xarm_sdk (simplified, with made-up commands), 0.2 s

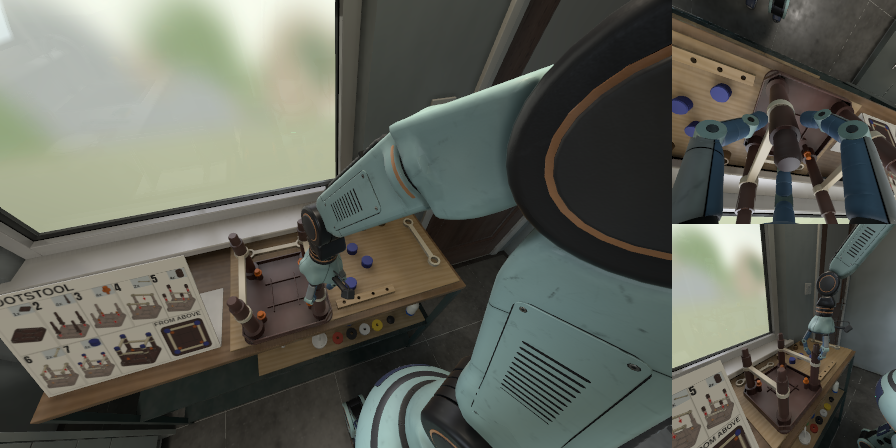R 313 153 201, 4 12 -99, 14 98 13, 43, tips 0 -29 146, 26 15 146, -25 14 146. Base. Camera 44 187 743, 63 -19 -75, -29 -96 0
arm.set_servo_cartesian([312.5, 152.5, 201.1, 172.6, 0.9, 171.5])
arm.set_gripper_position(256)
arm.move_thumb(0.0, -29.4, 146.0)
arm.move_index(25.6, 14.8, 146.2)
arm.move_middle(-25.3, 14.5, 146.1)
base.move(0.0, 0.0, 0.0)

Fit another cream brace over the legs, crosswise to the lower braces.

arm.set_servo_cartesian([312.5, 152.5, 224.1, 172.6, 1.0, 171.5])
arm.move_thumb(0.0, -28.7, 146.0)
arm.move_index(25.0, 14.4, 146.1)
arm.move_middle(-25.4, 14.9, 146.1)
base.move(-0.2, 0.1, 0.0)
